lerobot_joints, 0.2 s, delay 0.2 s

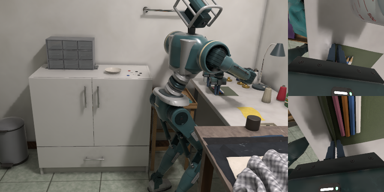R joints 64 -2 -89 87 64 -91 17, 352 101 773, 1 0 -100, 95 -30 1, 7. L joints 73 61 -96 108 -104 73 -58, 411 283 773, 0 0 -100, 95 -30 0, 7. Torso joints 348. Base. Camera -842 -1400 1416, 36 87 -35, 93 -37 4
{"right_j1.pos": 64.0, "right_j2.pos": -2.2, "right_j3.pos": -89.2, "right_j4.pos": 87.1, "right_j5.pos": 63.7, "right_j6.pos": -90.7, "right_j7.pos": 16.6, "right_grip.pos": 6, "left_j1.pos": 73.4, "left_j2.pos": 60.6, "left_j3.pos": -96.0, "left_j4.pos": 107.8, "left_j5.pos": -104.5, "left_j6.pos": 73.1, "left_j7.pos": -58.0, "left_grip.pos": 7, "t1.pos": 347.7, "forward.pos": 0.0, "left.pos": 0.0, "turn_left.pos": 0.0}

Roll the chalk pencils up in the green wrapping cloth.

{"right_j1.pos": 64.2, "right_j2.pos": -2.0, "right_j3.pos": -89.0, "right_j4.pos": 87.3, "right_j5.pos": 63.8, "right_j6.pos": -90.8, "right_j7.pos": 16.5, "right_grip.pos": 4, "left_j1.pos": 73.4, "left_j2.pos": 60.8, "left_j3.pos": -96.0, "left_j4.pos": 107.9, "left_j5.pos": -104.4, "left_j6.pos": 73.2, "left_j7.pos": -58.1, "left_grip.pos": 4, "t1.pos": 347.3, "forward.pos": -0.1, "left.pos": 0.0, "turn_left.pos": 0.0}
